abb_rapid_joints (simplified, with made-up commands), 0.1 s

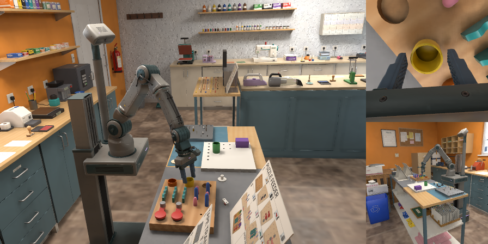R joints 18 31 -19 113 21 29 -19, 475 -278 76, 14 -9 -99, -55 -84 0, 56. Torso joints 532. Base. Camera 592 -1513 814, -10 94 -34, 99 9 -4
MoveAbsJ [18.3,31.0,-19.3,113.5,21.2,28.6,-18.9], v10, fine, tool0;
g_MoveTo 56.2;
Set_torso [532.2];
Set_base [0.0,0.0,0.0];

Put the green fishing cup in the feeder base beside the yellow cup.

MoveAbsJ [12.8,27.0,-22.5,113.0,18.0,33.7,-13.3], v300, fine, tool0;
